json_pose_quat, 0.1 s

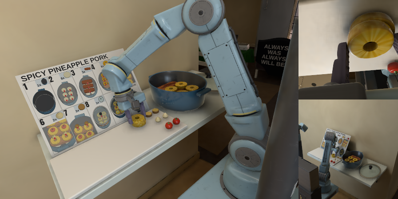R 416 204 45, -18 -2 -98, 9 -100 0, 55. Camera -124 479 432, 73 -50 -46, -61 -79 -11
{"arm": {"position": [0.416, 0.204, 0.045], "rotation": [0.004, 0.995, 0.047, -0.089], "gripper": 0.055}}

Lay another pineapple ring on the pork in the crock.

{"arm": {"position": [0.416, 0.202, 0.056], "gripper": 0.050}}
